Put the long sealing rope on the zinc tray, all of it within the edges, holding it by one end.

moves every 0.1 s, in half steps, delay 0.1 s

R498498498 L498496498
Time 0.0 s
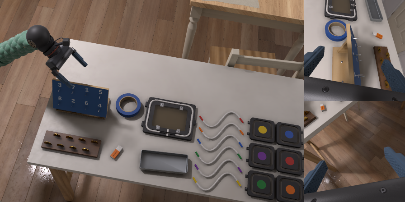C561 R444830285554566553572497430109e360904230 L451822453566566464460490409110e331875501

R498494498 L498494498
R498488498e502492502 L498488498e502490502
R498480498e500482502 L498480498e502482500
R496472499e498474502 L496470499e500472500
R496464499e498466502 L496462499e500464500
R496456499e500458502 L496454499e502456502
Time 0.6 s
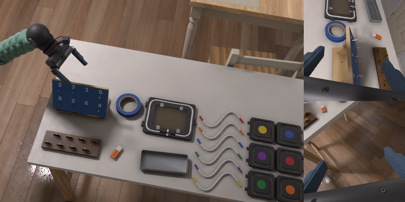C561 R444827285553566553572498430109e360900230 L451819453566566464460490409110e331872501

R498448498e505452503 L498446498e505450503
R498442498e511448502 L498442498e507446505
R498444498e509450503 L498444498e507448505
R498452498e505454503 L498450498e504452501
R498456498e500458502 L498454498e502456500
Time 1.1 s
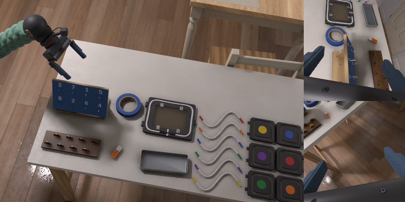C561 R444814285554566553572498430109e361888230 L451806453566566464460490409110e332859501

R498454498e500456502 L498454498e502456500
R496452499e502456502 L496452499e502454500
R496450499e503454504 L496450499e502452502
R498454498e500456502 L498452498e500454502
R498452498e502454502 L498452498e502452502
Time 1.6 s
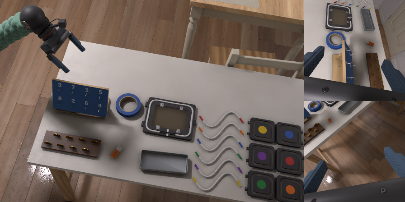C561 R444804285553566553572498430109e361877230 L451796453566566464460490409110e332848501

R498454498e500456502 L498454498e502454502
R498452498e503454504 L495450497e502452502
R498454498e500456502 L495452497e502454500
R496452499e502454502 L498450498e502452502
R496454499e500456502 L498454498e502454502
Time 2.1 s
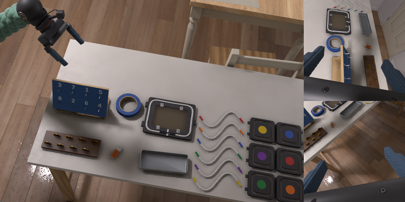C561 R444791285553566553572498430109e361865230 L451783453566566464460490409110e332837501

R498452498e503454504 L498450498e502452502
R498452498e503454504 L496452499e502454502
R497454496e500456502 L496452499e502454502
R495454497e500456502 L496454499e502454502
R496454499e500456502 L498452498e502452502
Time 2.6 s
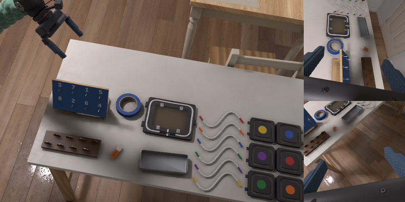C561 R444780285553566553572498430109e361854230 L451772453566566464460490409110e332825501

R496450499e505454503 L498450498e504452501
R498454498e503456504 L498454498e504454501
R498454498e503456504 L495452497e502454502
R498458498e500458502 L495456497e502456502
R496454499e502456502 L496454499e502454502
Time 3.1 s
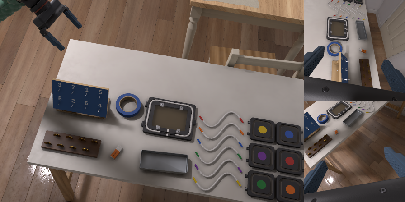C561 R444769285553566553572498430109e361843230 L451761453566566464460490409110e332814501

R496452499e502454502 L498452498e502452502
R496456499e500456502 L498454498e502454500
R497460496e496460503 L498458498e500458498
R497468496e494466503 L496466499e498464498
R498476498e496476503 L495474497e500472500
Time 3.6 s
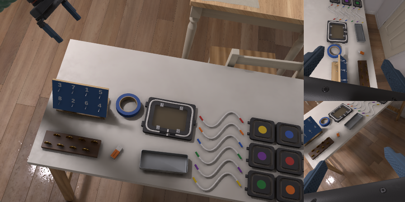C561 R444759285553566553572498430109e360832230 L452751453566566464460490409110e332803501

R496486499e500486502
L498492498
L498494498
hold
hold
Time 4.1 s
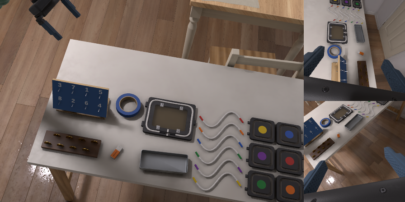C561 R444755285553566553572498430109e359829230 L452747453566566464460490409110e331800501

hold
L503504495
L513514492502498502493
L526530487505496505500
L538542483507496507485
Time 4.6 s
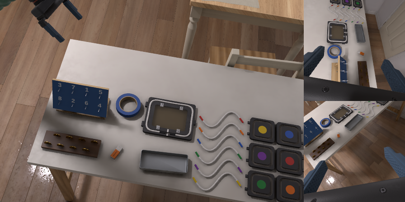C561 R443755285554566553572498430109e359829230 L454750452566567465461491408106e331800501

L551558477508496509500
L558568473508494509492
L564572472510492508500
L566576470510494510492
L566576472510494510500
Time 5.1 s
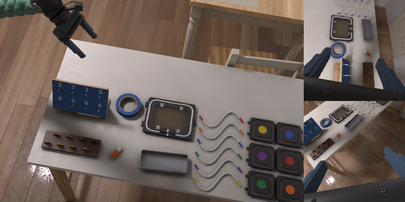C561 R444755285553566553572498430109e359829230 L469767447561575474467495406079e336793504

L566576472510492510492
L566576472510492510500e565460501
L566576472510494510492e573476487
L564574472510494510500e578500472
L564574472510492510492e580522457
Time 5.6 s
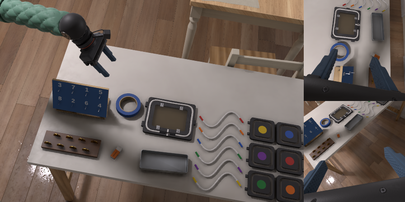C561 R444755285553566553572498430109e359829230 L487788440554583484472500404063e349783505

L564574470510492508500e582540445
L565574468510494508492e583550432
L566574470510494510500e582552426
L566574470510494510492e582550422
L564574470510492510500e577546421
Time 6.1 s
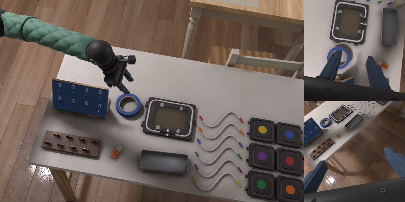C561 R444755285553566552572498430109e359829230 L505809433546589495478506403039e368790493

L562574471510492510493e575542418
L560574473510494508500e571538418
L556574474510494508496
L548570475506496513500
L541562478503496516500
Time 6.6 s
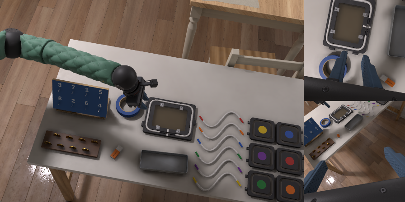C561 R444755285554566553572498430109e359829230 L521830426537593505483512402028e384800475

L535558480499498516500
L533560478497498519495
L533558480496498521500
L531560480496498521500
L529558481497498519500
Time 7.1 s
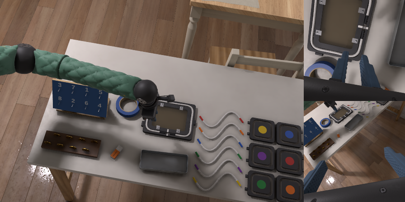C561 R444755285554566552572497430109e360829230 L531847421520598503483507402023e397802459

L527558481497498519496e563496407
L527556483497500519500
L523552484497500519500
L516538489498500513500
L509522492499498508500
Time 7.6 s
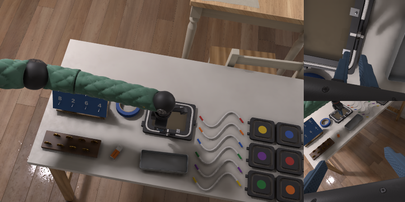C561 R444755285553566553572498430109e359829230 L538863417502600501483501402019e410800440

L502508498
hold
hold
hold
L498496498
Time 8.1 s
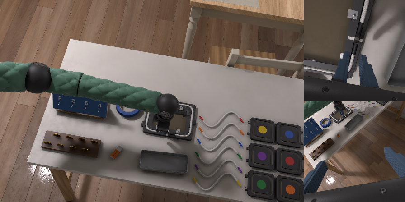C561 R443755285554566553572497430109e359829230 L539865416500600501483501401019e413799436

hold
L496494499
L495492497
L496492499
hold
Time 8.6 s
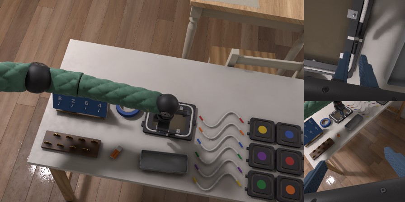C561 R444755285553566553572498430109e359829230 L539865416500600501483501401019e413799436

L496494499
hold
L496498499
L498502498
L498504498
L498506498
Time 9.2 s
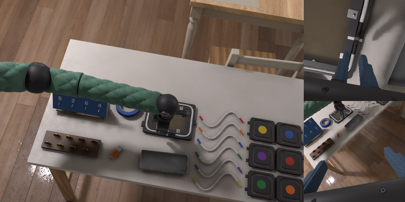C561 R444755285553566553572498430109e359829230 L539865416500600501483501401019e413799436

L498506500
L498506500
L498504500
L496506499
L498506498500498500500
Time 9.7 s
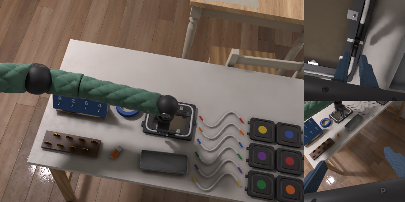C561 R444755285553566553572498430109e359829230 L539868416500600501483501401019e413799435

L498506498
L498506500
L498506500
L498506498
L498506498
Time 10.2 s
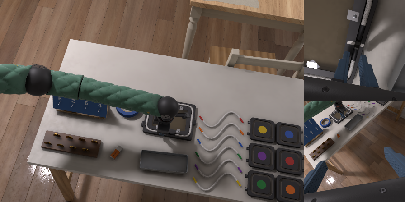C561 R444755285553566553572498430109e359829230 L540871416500600500484500401019e414799434

L496506499
L496506499
L496506499
L496494499
hold
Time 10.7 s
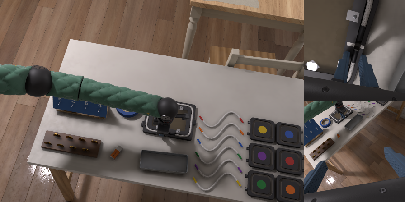C561 R443755285554566553572497430109e359829230 L540873416500600500484500401019e414800433

hold
hold
hold
hold
L496496499500500498490
L496500499500500500488
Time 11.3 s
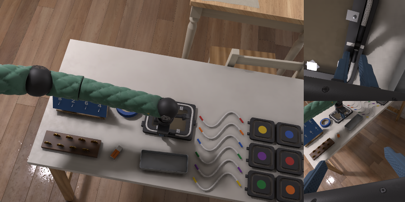C561 R444755285553566553572498430109e359829230 L540873416500600501484500401019e414800433

hold
hold
R498498498 L498500498
hold
hold
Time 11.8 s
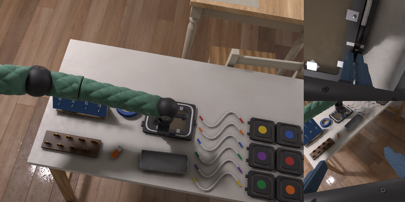C561 R443755285553566553572498430109e359829230 L540873416500600500484500401005e414799433

L496494499
L496486499500500498500
L498470500499498494500
L498454500498498488500
L496436503498498480500
L497424505497496474500
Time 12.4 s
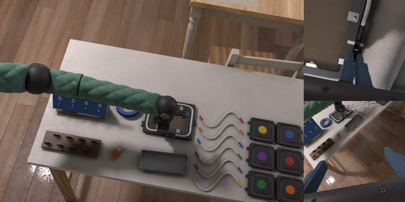C561 R444755285553566553572498430109e359829230 L540868417504600500485500401005e412800437

L503408508495496472500e478502536
L508398511495496470500e480498534
L510392512497496470500e485494531
L511390514497496472500
L513388514496498476500
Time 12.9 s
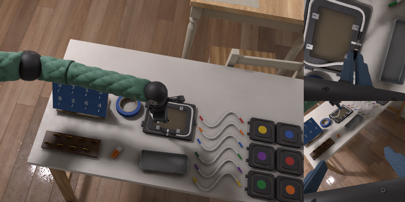C561 R443755285554566553572498430109e359829230 L541848419526597498488501401005e403801452

L515390514496498480500
L519386513498498480500
L518388509499498484500e518474499
L516390507498498488500e526474489
L517386503498498490500
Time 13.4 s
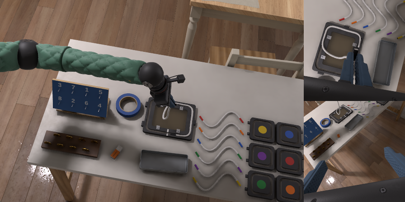C561 R444755285553566553572498430109e359829230 L546820422544590496490501400005e402795460

L518388499
L517390493499500496500
L516388489
L512390486e549456465
L511390484e550454461
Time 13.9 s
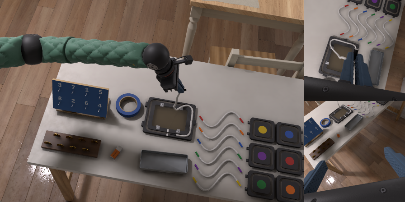C561 R444755285553566553572498430109e359829230 L551790422550587496491500400005e409785459

L511390480e551450458
L509388480e548446461
L508388478e547444459
L507390481e546442459
L503390483e544440460
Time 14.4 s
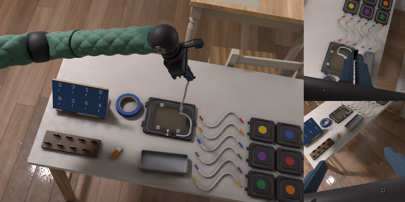C561 R444755285553566553572498430109e359829230 L555762418550587495491500400005e419772452

L502388487e540436462
L500386488e540434460
L498388486
L496392480e531424470
L495396474e528416477
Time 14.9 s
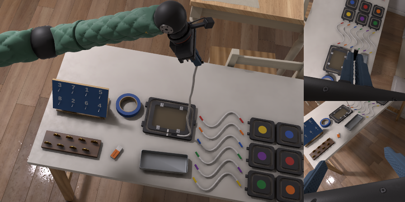C561 R444755285554566553572498430109e359829230 L556735414550587495491500400005e427757446

L494400469
L495416458
L497438448
L498462443e519466460
L496478446e515470471
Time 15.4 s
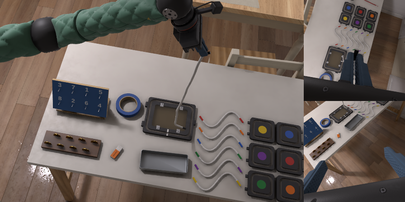C561 R443755285554566553572497430109e359829230 L556713406550587496491500400005e432741440

L495490450e513478473
L495494448
L494496446
L496496444
L497496448
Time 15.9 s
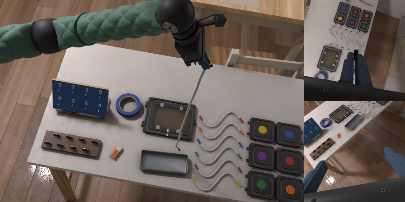C561 R444755285554566553572497430109e359829230 L556711392550587496491500400005e434737436

L495498452
L495496460
L495494470
L497494482
L496496489
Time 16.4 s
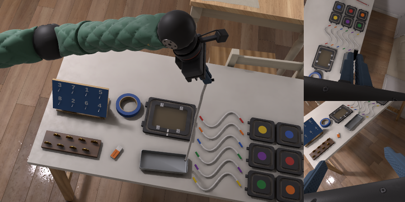C561 R444755285553566553572498430109e359829230 L556711382550587496491500400005e436737431

hold
hold
hold
hold
hold
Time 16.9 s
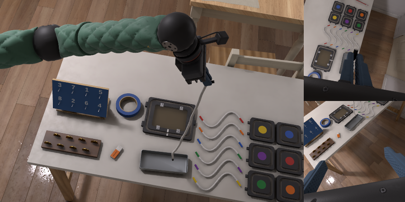C561 R444755285553566553572498430109e359829230 L556711380550587496491500400005e437737430

L493494495
hold
hold
hold
hold
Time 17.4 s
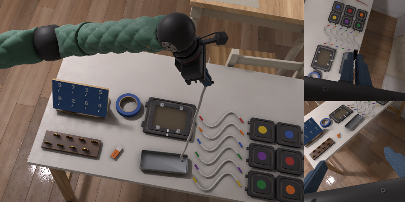C561 R444755285553566553572498430109e359829230 L556711380550587496491500400005e437737430

hold
hold
hold
hold
hold
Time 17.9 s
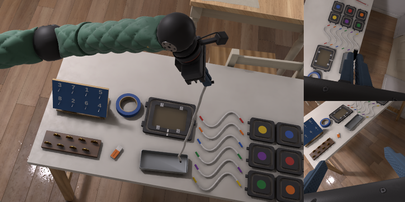C561 R444755285553566553572498430109e359829230 L556711380550587496491500400005e437737430

hold
hold
hold
hold
hold
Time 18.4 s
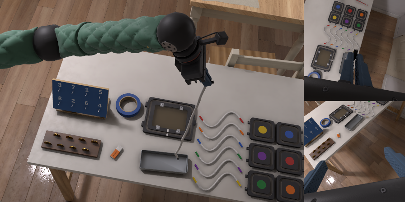C561 R444755285553566553572498430109e359829230 L556711380550587496491500400005e437737430

hold
hold
hold
hold
hold
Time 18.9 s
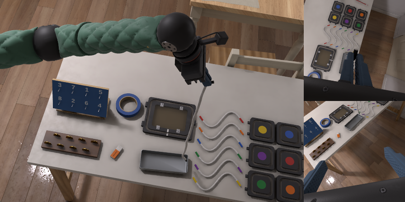C561 R444755285553566553572498430109e359829230 L556711380550587496491500400005e437737430

hold
hold
hold
hold
hold
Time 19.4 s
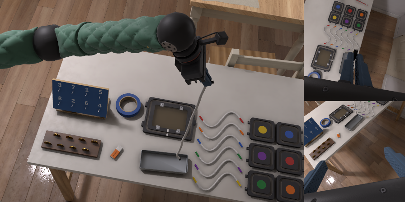C561 R444755285553566553572498430109e359829230 L556711380550587496491500400005e437737430

hold
hold
hold
hold
hold
